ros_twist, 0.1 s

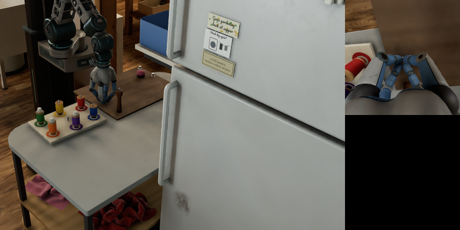R 505 -139 30, 0 0 -100, 77 64 0, 10, tips 0 -15 157, 14 0 157, 0 14 157, -15 0 157. Camera 1808 -1103 988, -57 62 -54, 70 71 7

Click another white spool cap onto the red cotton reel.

twist: {linear: {x: 0.000, y: 0.000, z: 0.000}, angular: {x: 0.00, y: 0.00, z: 0.00}}
gripper: {position: 0.000}
thumb: {thumb_x: 0.000, thumb_y: 0.000, thumb_z: 0.000}
index: {index_x: 0.000, index_y: 0.000, index_z: 0.000}
middle: {middle_x: 0.000, middle_y: 0.000, middle_z: 0.000}
ring: {ring_x: 0.000, ring_y: 0.000, ring_z: 0.000}
